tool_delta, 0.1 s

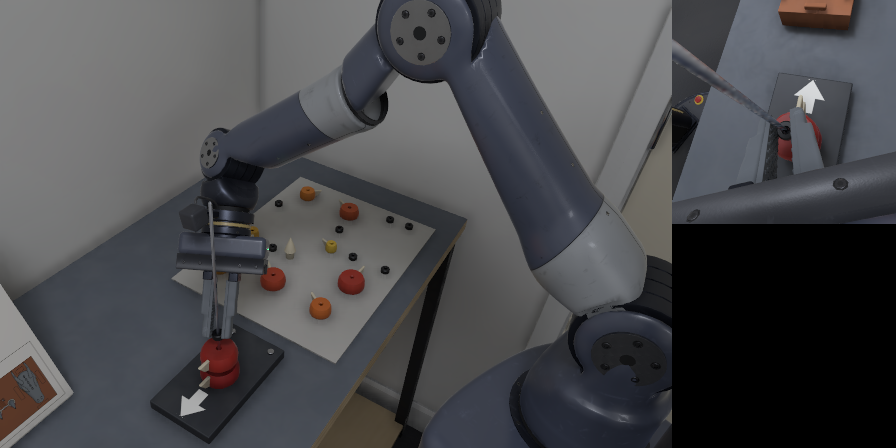R -108 557 502, -1 75 -66, -100 2 4, 14. Base. Camera 661, 5 60 80, 100 -8 0

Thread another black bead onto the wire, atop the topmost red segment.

R487500514500500500486 B500500500
